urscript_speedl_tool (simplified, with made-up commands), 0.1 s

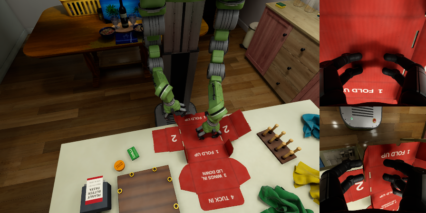R 84 862 593, 32 95 4, 94 -32 13, 42, tips 19 -28 130, 18 30 131, -18 30 130, -18 -28 131. L 262 928 488, -1 100 -1, 99 1 14, 43, tips 18 30 130, 18 -30 130, -18 -30 131, -18 30 130. Base. Camera 929, -2 79 61, 100 3 0

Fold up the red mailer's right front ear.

right: speedl(in_tool([0.001, 0.113, 0.050, 0.00, 0.00, 0.00]), a=5)
right: rq_move(168)
right: set_thumb([0.000, 0.000, 0.000])
right: set_index([0.000, 0.000, 0.000])
right: set_middle([0.000, 0.000, 0.000])
right: set_ring([0.000, 0.000, 0.000])
left: speedl(in_tool([0.000, 0.000, 0.000, 0.00, 0.00, 0.00]), a=5)
left: rq_move(169)
left: set_thumb([0.000, 0.000, 0.000])
left: set_index([0.000, 0.000, 0.000])
left: set_middle([0.000, 0.000, 0.000])
left: set_ring([0.000, 0.000, 0.000])
set_base([0.000, 0.000, 0.00])
